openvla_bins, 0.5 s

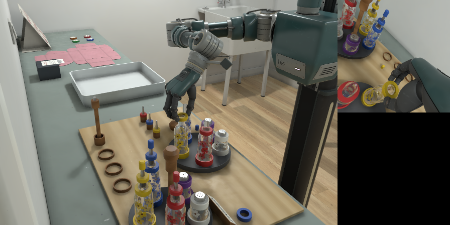R 39 7 937, 0 88 47, -81 27 -51, 32, tips 15 22 124, 24 69 125, 6 69 125, -10 42 56, -22 41 51. Base. Camera 621, 0 -88 -47

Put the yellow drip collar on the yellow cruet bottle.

128 137 133 128 128 128 44 128 128 128 128 128 128 128 128 128 128 129 127 128 128 128 128 128 128
